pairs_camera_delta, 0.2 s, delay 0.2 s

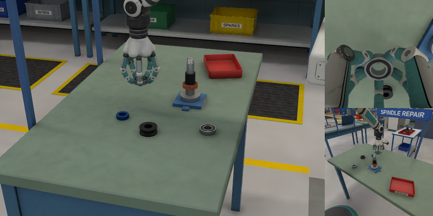R -73 -100 1546, 2 89 46, 59 36 -72, 44, tips 0 -30 146, 28 -10 145, 17 25 146, -18 24 146, -29 -9 145. Base. Camera 724, -2 -89 -46

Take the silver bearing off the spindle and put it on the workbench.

position x=-8 y=+67 z=+34 rotation rx=+0.1 ry=-0.1 rz=+0.4 grip=-14 thumb thumb_x=+0 thumb_y=+25 thumb_z=-14 index index_x=-33 index_y=+12 index_z=-21 middle middle_x=-21 middle_y=-29 middle_z=-22 ring ring_x=+21 ring_y=-30 ring_z=-23 little little_x=+35 little_y=+9 little_z=-21 | base forward=+0 left=+0 turn_left=+0.0
